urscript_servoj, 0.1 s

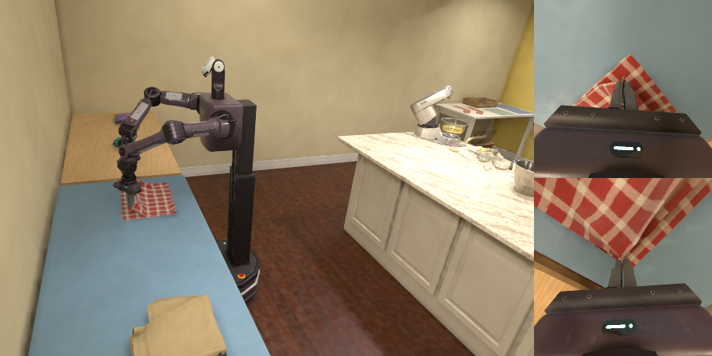R joints 98 20 -125 80 -59 12 19, 538 -131 879, 0 0 -100, 73 68 0, 3. L joints 98 27 -126 79 -59 13 7, 550 187 878, 0 -1 -100, 68 -73 0, 2. Torso joints 776. Base. Camera 615 1943 1846, -38 -82 -42, -92 38 8
servoj([1.7053, 0.3509, -2.1864, 1.3991, -1.0243, 0.2145, 0.3231]) # right
rq_move(249) # right
servoj([1.7060, 0.4665, -2.1996, 1.3801, -1.0226, 0.2235, 0.1145]) # left
rq_move(250) # left
set_torso([0.776])
set_base([0.000, 0.000, 0.0000])

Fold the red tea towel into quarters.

servoj([1.6365, 0.2874, -2.2160, 1.2526, -0.9848, 0.2379, 0.2702]) # right
rq_move(244) # right
servoj([1.6259, 0.3950, -2.2088, 1.2226, -0.9906, 0.2432, 0.0610]) # left
rq_move(255) # left
set_torso([0.779])
